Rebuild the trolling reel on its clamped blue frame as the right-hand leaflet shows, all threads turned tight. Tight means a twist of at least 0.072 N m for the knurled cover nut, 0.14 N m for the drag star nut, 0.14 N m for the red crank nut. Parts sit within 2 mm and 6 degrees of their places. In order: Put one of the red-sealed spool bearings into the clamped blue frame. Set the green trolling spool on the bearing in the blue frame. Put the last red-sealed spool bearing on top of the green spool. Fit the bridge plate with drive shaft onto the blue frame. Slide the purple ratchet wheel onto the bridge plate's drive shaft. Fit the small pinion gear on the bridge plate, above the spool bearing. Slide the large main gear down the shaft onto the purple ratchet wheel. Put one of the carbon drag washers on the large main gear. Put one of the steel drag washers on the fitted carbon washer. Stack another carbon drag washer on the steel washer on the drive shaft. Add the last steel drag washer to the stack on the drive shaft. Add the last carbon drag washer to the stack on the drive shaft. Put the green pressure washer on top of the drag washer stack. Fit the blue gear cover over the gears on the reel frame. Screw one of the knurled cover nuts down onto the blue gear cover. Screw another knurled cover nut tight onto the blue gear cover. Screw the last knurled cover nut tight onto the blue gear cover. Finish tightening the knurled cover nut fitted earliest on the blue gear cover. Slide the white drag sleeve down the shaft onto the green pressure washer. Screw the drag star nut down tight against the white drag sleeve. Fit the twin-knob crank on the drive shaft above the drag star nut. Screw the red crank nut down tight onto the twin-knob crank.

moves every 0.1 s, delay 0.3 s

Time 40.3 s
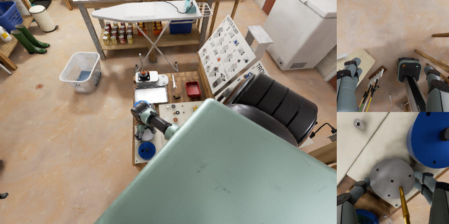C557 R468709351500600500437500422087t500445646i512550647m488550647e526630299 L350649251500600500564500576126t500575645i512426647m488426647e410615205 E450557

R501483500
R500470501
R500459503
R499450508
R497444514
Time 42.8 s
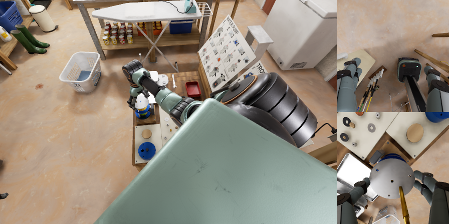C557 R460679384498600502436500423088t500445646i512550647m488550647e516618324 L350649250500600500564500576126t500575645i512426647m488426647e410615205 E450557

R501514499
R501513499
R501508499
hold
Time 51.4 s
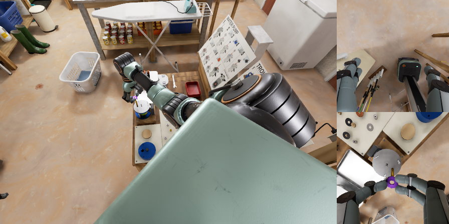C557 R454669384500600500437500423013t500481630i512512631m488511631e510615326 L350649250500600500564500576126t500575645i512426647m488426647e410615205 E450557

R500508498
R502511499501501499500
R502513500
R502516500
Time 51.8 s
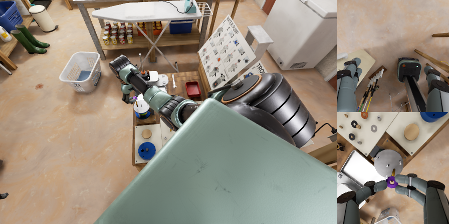C557 R455671383507600506437509423013t500481630i512512631m488511631e507615323 L350649251500600500564500576126t500575645i512426647m488426647e411615205 E450557

R500518499
R500521499
R500523499
R501522499
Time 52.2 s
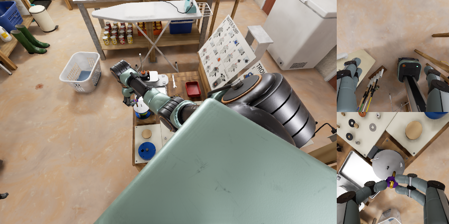C557 R454678383508599506436510424013t500481630i512512631m488511631e506615323 L350649250500600500564500576126t500575645i512426647m488426647e410615205 E450557

R501519499
R501511499
hold
hold
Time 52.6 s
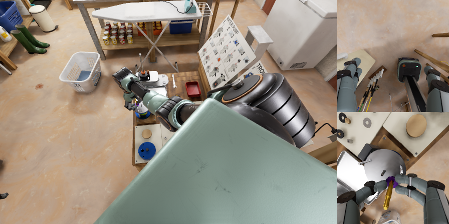C557 R454687383508599506436510424013t500481630i512512631m488511631e504614323 L350649250500600500564500576126t500575645i512426647m488426647e410615205 E450557

Rt500503498i500498499m500499500
R501496500t500501499i500499500
R501487499t500499500i500501500m500501500
R501476499t500498500i500502500m500502500
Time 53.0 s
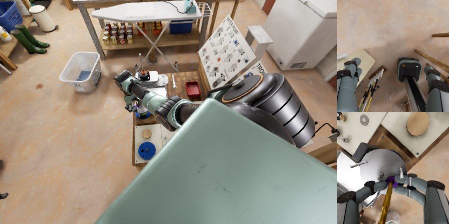C557 R454689383508599507436510424013t500481630i512512631m488511631e504614323 L350649250500600500564500576126t500575645i512426647m488426647e410615205 E450557

R501467499t500496500i500504500m500504500
R502464499t500495500i500507500m500507500
R506471497500499500500t500495500i500510500m500510500
R512483493499499500500t500498500
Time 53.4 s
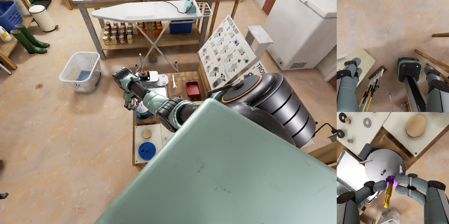C557 R454681383508599507436510424017t500479630i512514631m488513631e506615322 L350649250500600500564500576126t500575645i512426647m488426647e410615205 E450557

R523499487498498501500
R534509482499497501500t500501499
R542519478498496501500
R545526475498495502500
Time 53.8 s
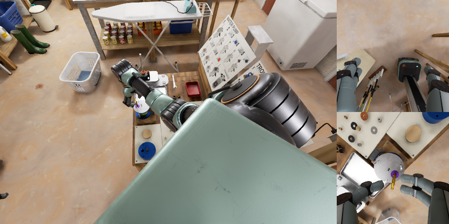C557 R461674380507600506438509422030t500475630i512523631m488523631e512618321 L350649250500600500564500576126t500575645i512426647m488426647e411615205 E450557

R545530475497495503500i500500499
R545533475497495502500
R543533477498495502500
R541534478498495502500
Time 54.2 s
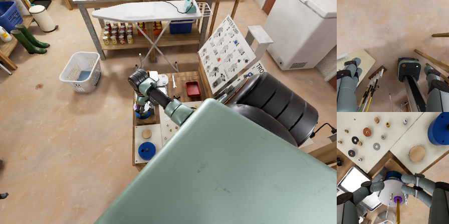C557 R476684371504600504443506418030t500476629i512523631m488523631e532626314 L350649250500600500564500576126t500575645i512426647m488426647e410615205 E450557

R539533479498495502500
R536532480498496502500
R528526484
R519520489500499501500
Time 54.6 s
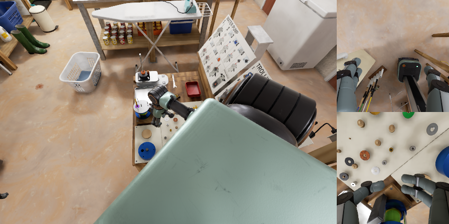C557 R495700361501600501450501414030t500476629i512523630m488523631e550626307 L350649251500600500564500576126t500575645i512426647m488426647e410615205 E450557

R508510495500499501500
hold
hold
hold
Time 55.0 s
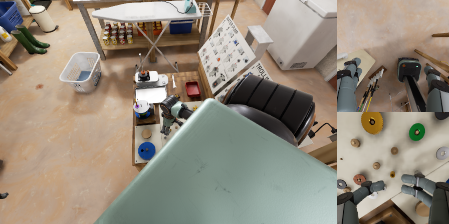C557 R502707357499600500451500413030t500476629i512523630m488523631e557626304 L349649251500600500564500576126t500575645i512426647m488426647e410615205 E450557

R501505499t500504500i500496500m500495499
R501510499500500499500t500505500i500495500
R500512499
R499510500t500501500i500499500m500499500
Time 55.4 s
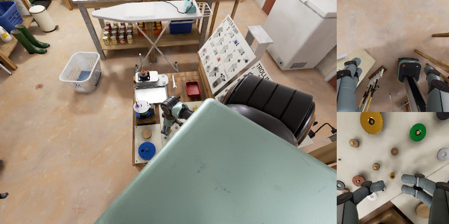C557 R502709357500600500451500413026t500478629i512522630m488521631e557626304 L350649251500600500564500576126t500575645i512426647m488426647e410615205 E450557

R500507500i500499500m500499500
R501504499i500499500
R501501499t500501499i500497499m500498499
Rt500501500i500499500m500499500
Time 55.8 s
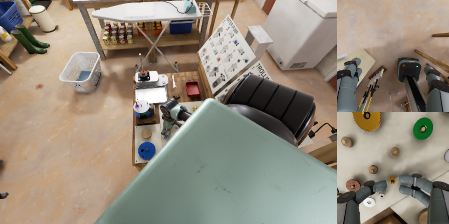C557 R501713357501600500451500413021t500480629i512519630m488519630e554627304 L350649251500600500564500576126t500575645i512426647m488426647e410615205 E450557

Rm500500501
Ri500501501m500501501
Rt500504500i500497500m500496500
Rt500505500i500495500m500495500
Ri500495500m500495500
Rt500503500i500495500m500495500
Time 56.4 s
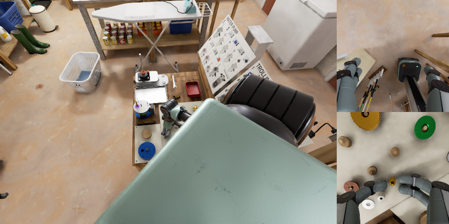C557 R501713357500600500451500413018t500482629i512517630m488517631e553627304 L350649251500600500564500576126t500575645i512426647m488426647e410615205 E450557

Rt500503500i500495500m500495500
Rt500503500i500495500m500495500
Rt500504500i500495500m500495500
Rt500499500i500501500m500495500
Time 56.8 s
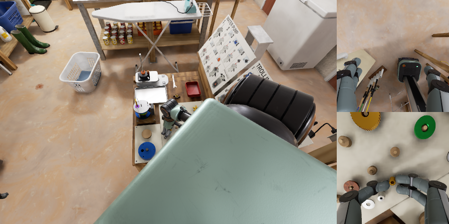C557 R501713357500600500451500413008t500486629i512512630m488512631e553627304 L350649251500600500564500576126t500575645i512426647m488426647e410615205 E450557

Rt500500499i500499499m500500499
Rt500502498i500498498m500500499
hold
Ri500497499m500499500
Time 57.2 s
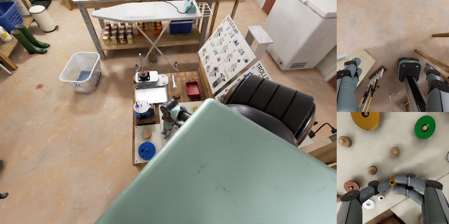C557 R501713357500600500451500413004t500487629i512510631m488506631e553627304 L350649251500600500564500576126t500575645i512426647m488426647e410615205 E450557

R501498499
R501492499500502500500
R500484500500506500500
R498473501500515500500
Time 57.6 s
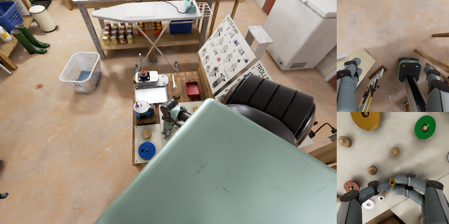C557 R501713357500600500451500413003t500488629i512510631m488506630e554627304 L350649251500600500564500576126t500575645i512426647m488426647e410615205 E450557

R496467502500525500500
R494466505500532500500
R491469506500534500500
R488472508500535500500
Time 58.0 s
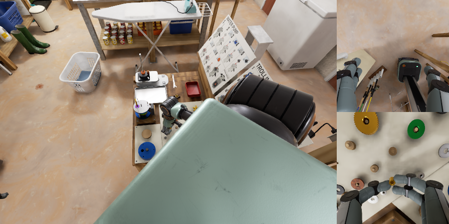C557 R501705357501600500438500421003t500488629i512509631m488506630e557625305 L350649251500600500564500576126t500575645i512426647m488426647e410615205 E450557

R487476509500535500500
R486479510500535500500
R485480510500535500500
R485483510500535500500
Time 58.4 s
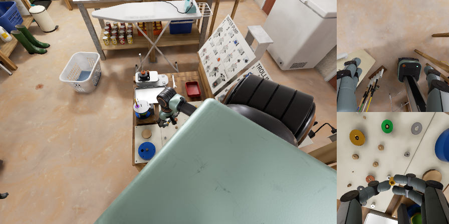C557 R497693360500600500409500459003t500488629i512509631m488506630e556624309 L350649251500600500564500576126t500575645i512426647m488426647e410615205 E450557

R484485510500535500500
R484486511500535500500
R483487512500535500500
R483489512501534500500
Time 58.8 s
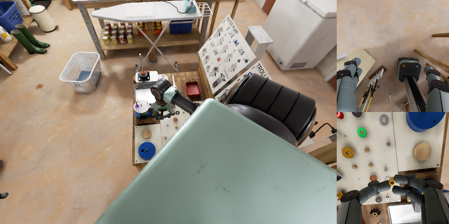C557 R490686365500600500400500509003t500488629i512509631m488506630e550624313 L350649251500600500564500576126t500575645i512426647m488426647e410615205 E450557

R482490512501534500500
R481490513500535500500
R480491514500535500500
R478493514501534500500
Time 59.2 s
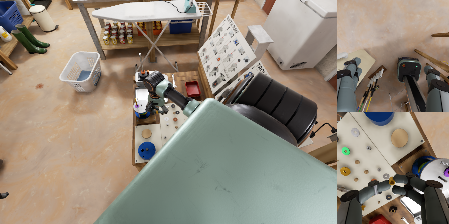C557 R483681370500600500417500556003t500488629i512509631m488506630e541624317 L350649251500600500564500576126t500575645i512426647m488426647e410615205 E450557

R476494516501535500500
R474495517500534501500
R474497518500532501500
R477500516501527500500
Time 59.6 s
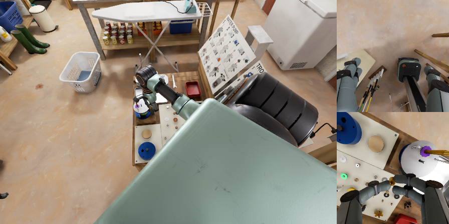C557 R473678377501600500460500592002t500488629i512509631m488506630e529622321 L350649251500600500564500576126t500575645i512426647m488426647e410615205 E450557

R482503512501519500500i500496498
R490502506501510500500
hold
R502499499
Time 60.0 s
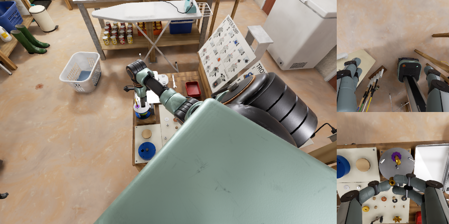C557 R463678384500600500498500600003t500488629i512509631m488506630e517617325 L350649250500600500564500576126t500575645i512426647m488426647e410615205 E450557

hold
hold
hold
R501506499500500502500
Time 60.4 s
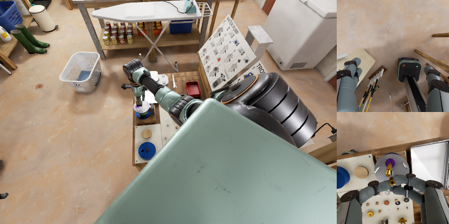C557 R462678385500600500501500600003t500488629i512509631m488506630e516617326 L350649250500600500564500576126t500575645i512426647m488426647e410615205 E450557

R502512499501500504500
R502513499
R501510499500500502500
R501509498500500501500
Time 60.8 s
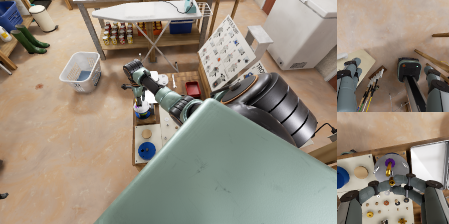C557 R462681385498600501501499600003t500488629i512509631m488506630e517617325 L350649250500600500564500576126t500575645i512426647m488426647e410615205 E450557

R501510499
R500511499
R500510499
R501506499
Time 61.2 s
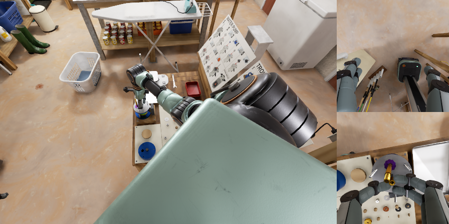C557 R462685385496600501501499600003t500488629i512509631m488506630e517618325 L350649250500600500564500576126t500575645i512426647m488426647e410615205 E450557

hold
R501499499
hold
Rt500502500i500497499
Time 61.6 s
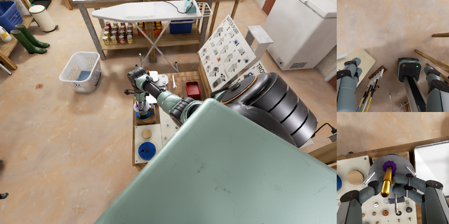C557 R462689385496600501501499600003t500488629i512509631m488506630e516618324 L350649250500600500564500576126t500575645i512426647m488426647e410615205 E450557

Rt500501500i500499500
R501496498t500499500i500501500m500501500
R501487498500499500500t500497500i500502500m500503500
R502477499500498500500t500496500i500504500m500504500
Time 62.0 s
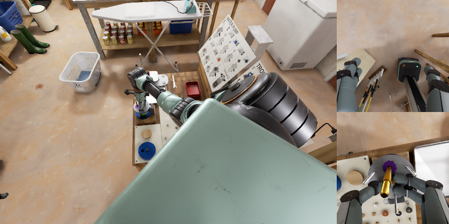C557 R462689385496600501501499600003t500488629i512509631m488506630e516618324 L350649250500600500564500576126t500575645i512426647m488426647e410615205 E450557

R503473498500497500500t500495499i500505499m500505500
R507475496500496499500t500489501i500512500m500515501
R518480491500494499500t500484501i500516500m500519501
R530484485500492500500t500488500i500514500
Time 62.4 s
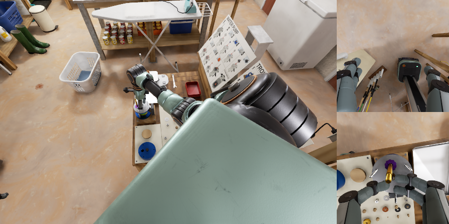C557 R462682384496600501498499600010t500484629i512513631m488509630e519618324 L350649250500600500564500576126t500575645i512426647m488426647e410615205 E450557

R544491478500488500500m500510500
R551495474500486499500
R555500471499484499500
R554504471499483499500
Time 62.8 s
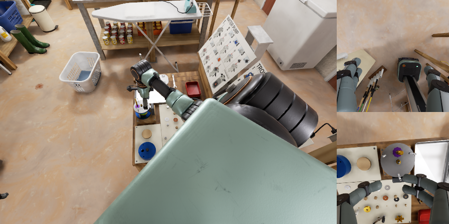C557 R476675377497600501484498599042t500470629i512529631m488528631e533622322 L350649250500600500564500576126t500575645i512426647m488426647e410615205 E450557

R553509473500483499500
R552512473500482499500
R551516474499483499500
R550520474499483499500
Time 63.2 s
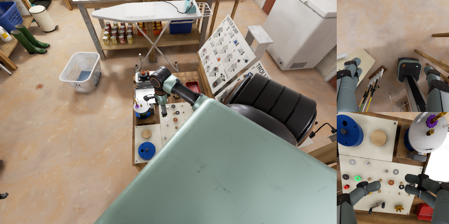C557 R498678366498600501460498592043t500469629i512530631m488530631e560619318 L350649251500600500564500576126t500575645i512426647m488426647e410615205 E450557

R547527475499484499500
R543532477499485499500
R535538481500488500500
R526541486500489500500
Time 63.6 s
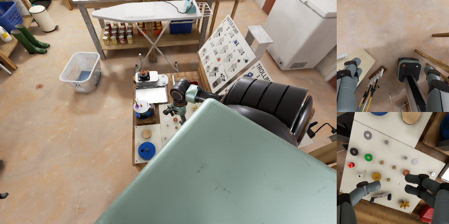C557 R518688355499600500439500580043t500469629i512530631m488530631e582607315 L349649251500600500564500576126t500575645i512426647m488426647e410615205 E450557

R515536491500492500500
R506526496500496499500
R502514498
R501504499500499500500
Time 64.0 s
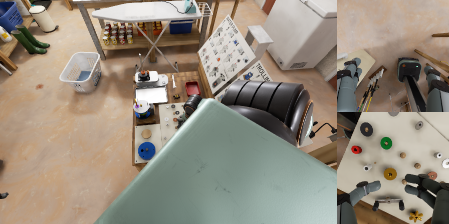C557 R527702351499600500429500571043t500469629i512530631m488530631e585609307 L349649251500600500564500576126t500575645i512426647m488426647e409615205 E450557

R501499499
hold
R500500499
R500505499
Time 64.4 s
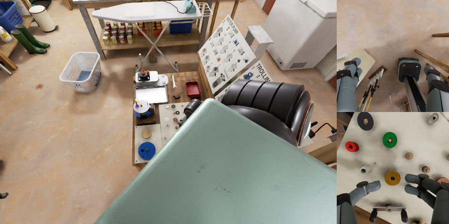C557 R528706350500600499428500569043t500469629i512530631m488530631e583611305 L349649251500600500564500576126t500575645i512426647m488426647e410615205 E450557

R500510499501501500500
R501511499
R501510499
R500507499
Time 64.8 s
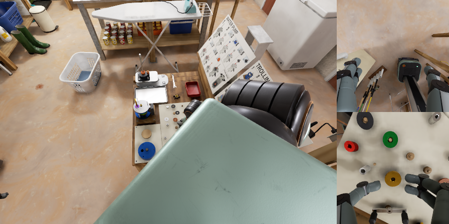C557 R528708350500600500428500570043t500469629i512530631m488530631e581613304 L349649251500600500564500576126t500575645i512426647m488426647e410615205 E450557

hold
R501501500
R501500500
hold
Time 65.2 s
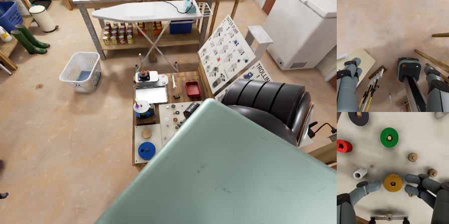C557 R528711350500600500429500570043t500469629i512530631m488530631e579615303 L349649251500600500564500576126t500575645i512426647m488426647e410615205 E450557

hold
Rt500507500i500496500m500496500
Rt500515500i500488500m500488500
Ri500488500m500488500
Rt500503501i500488500m500488500
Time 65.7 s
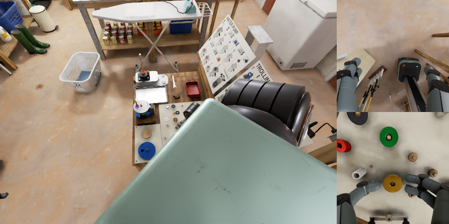C557 R528712350500600500429500570041t500471629i512529631m488529631e579615303 L349649251500600500564500576126t500575645i512426647m488426647e410615205 E450557

Rt500497498i500500498m500500498
Rt500503495i500497496m500497496
Rt500511493i500495495m500495495
Rt500510495
